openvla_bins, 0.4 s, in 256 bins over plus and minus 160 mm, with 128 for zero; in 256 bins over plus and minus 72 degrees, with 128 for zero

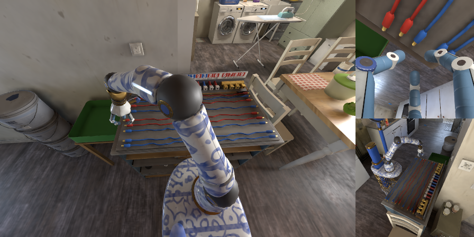R -295 11 646, -23 59 78, 20 81 -56, 35, tips 0 -26 147, 22 13 146, -22 13 146. Base. Head -4 53. Camera 652, 0 -60 -80

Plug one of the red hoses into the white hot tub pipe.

127 129 168 127 127 127 65 128 128 128 128 128 128 128 128 128 128 128 128 128 128
